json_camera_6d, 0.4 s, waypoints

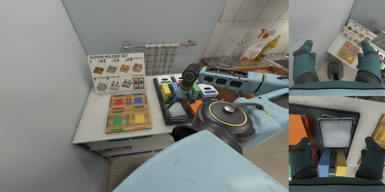R 209 43 593, 0 66 75, -97 17 -16, 112, tips 19 -73 127, 19 74 126, -19 74 126, -19 -74 126. L -284 -218 48, -37 11 92, 77 -51 37, 112, tips 19 66 131, 19 -66 131, -19 -66 131, -19 66 131. Base. Head -41 49. Camera 601, 0 -66 -75
{"right": {"position": [0.209, 0.043, 0.593], "rotation": [0.231, 0.732, -0.641, -0.973, 0.171, -0.155], "gripper": 0.112, "thumb": [0.019, -0.073, 0.127], "index": [0.019, 0.074, 0.126], "middle": [-0.019, 0.074, 0.126], "ring": [-0.019, -0.074, 0.126]}, "left": {"position": [-0.284, -0.218, 0.048], "rotation": [-0.517, -0.850, -0.101, 0.773, -0.514, 0.372], "gripper": 0.112, "thumb": [0.019, 0.066, 0.131], "index": [0.019, -0.066, 0.131], "middle": [-0.019, -0.066, 0.131], "ring": [-0.019, 0.066, 0.131]}, "base": [0.000, 0.000, 0.000], "head": [-0.721, 0.850]}

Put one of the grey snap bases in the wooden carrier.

{"right": {"position": [0.212, 0.054, 0.604], "rotation": [0.232, 0.734, -0.639, -0.973, 0.176, -0.151], "gripper": 0.109, "thumb": [0.019, -0.067, 0.130], "index": [0.019, 0.065, 0.130], "middle": [-0.019, 0.065, 0.130], "ring": [-0.019, -0.065, 0.130]}, "left": {"position": [-0.285, -0.219, 0.049], "rotation": [-0.516, -0.850, -0.101, 0.773, -0.514, 0.373], "gripper": 0.112, "thumb": [0.019, 0.066, 0.131], "index": [0.019, -0.066, 0.131], "middle": [-0.019, -0.066, 0.131], "ring": [-0.019, 0.066, 0.131]}, "base": [0.000, 0.000, 0.000], "head": [-0.721, 0.850]}
